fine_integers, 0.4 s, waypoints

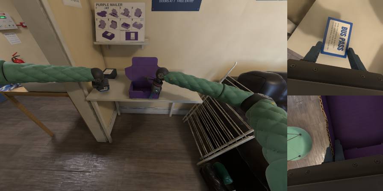R 739 -18 23, -1 34 -94, 100 1 0, 3. L 790 370 52, 49 19 -85, 35 -94 0, 69. Base. Camera 149 7 501, 78 4 -62, 5 -100 0
73930,-1791,2313,-20252,-20364,-3492,253,78989,36950,5183,-28807,-5188,-8207,6862,0,0,0

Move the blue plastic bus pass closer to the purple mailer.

73892,3552,2311,-20230,-20363,-3585,45,72822,36986,5460,-30127,-261,-8627,5871,2,-14,-11
